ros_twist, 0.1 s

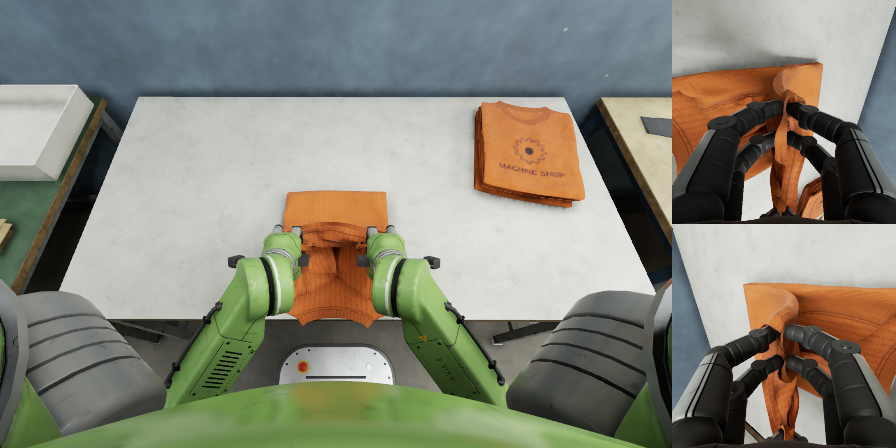R 351 -90 160, 58 0 -81, -81 0 -58, 1, tips 19 -9 146, 18 7 144, -18 8 145, -18 -8 145. L 353 96 159, 58 0 -81, 81 0 58, 0, tips 18 9 145, 18 -7 145, -18 -8 145, -18 8 145. Base. Head 0 63. Camera 93 0 771, 45 0 -89, 0 -100 0

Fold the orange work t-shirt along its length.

right_twist: {linear: {x: -0.069, y: 0.001, z: -0.086}, angular: {x: 0.04, y: -0.15, z: 0.00}}
right_gripper: {position: 0.000}
right_thumb: {thumb_x: 0.000, thumb_y: 0.000, thumb_z: 0.000}
right_index: {index_x: 0.000, index_y: 0.000, index_z: 0.000}
right_middle: {middle_x: 0.000, middle_y: 0.000, middle_z: 0.000}
right_ring: {ring_x: 0.000, ring_y: 0.000, ring_z: 0.000}
left_twist: {linear: {x: -0.070, y: 0.000, z: -0.087}, angular: {x: 0.00, y: -0.15, z: 0.00}}
left_gripper: {position: 0.000}
left_thumb: {thumb_x: 0.000, thumb_y: 0.000, thumb_z: 0.000}
left_index: {index_x: 0.000, index_y: 0.000, index_z: 0.000}
left_middle: {middle_x: 0.000, middle_y: 0.000, middle_z: 0.000}
left_ring: {ring_x: 0.000, ring_y: 0.000, ring_z: 0.000}
cmd_vel: {linear: {x: 0.000, y: 0.000}, angular: {z: 0.00}}
head: {pan: 0.00, tilt: 0.00}
